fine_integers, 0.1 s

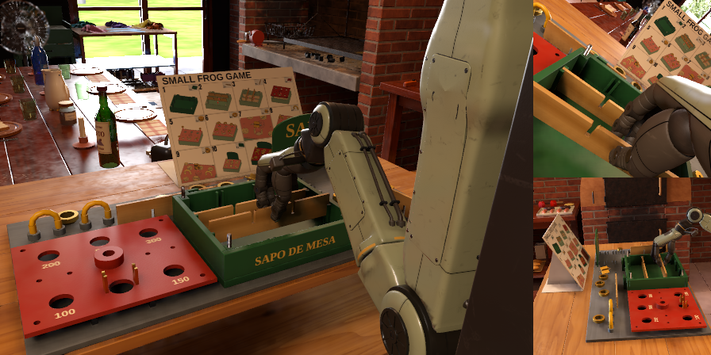R 518 46 91, 11 3 -99, 97 22 11, 1, tips 19 47 148, 31 66 149, 8 66 149, -13 52 68. Base. Camera -282 308 522, 88 -27 -39, -28 -96 3
51819,4631,9097,19161,24056,1412,54,1889,4651,14846,3126,6605,14926,828,6625,14878,-1341,5158,6779,0,0,0

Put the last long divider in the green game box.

51809,4627,7499,19156,24036,1431,0,2079,6759,14045,2952,5828,14632,712,5676,14433,-1336,5074,6827,3,0,-1
